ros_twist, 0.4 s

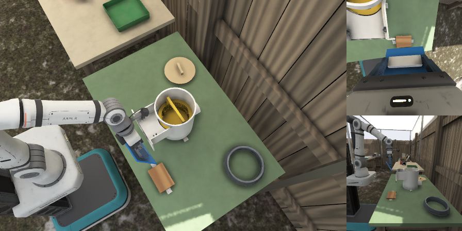R 457 -164 284, 11 -36 -93, 9 -92 37, 95. Camera 448 -445 1237, 18 32 -93, 87 -49 0

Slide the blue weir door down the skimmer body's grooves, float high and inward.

twist: {linear: {x: 0.088, y: 0.085, z: 0.041}, angular: {x: 0.30, y: 0.60, z: -0.20}}
gripper: {position: 0.082}
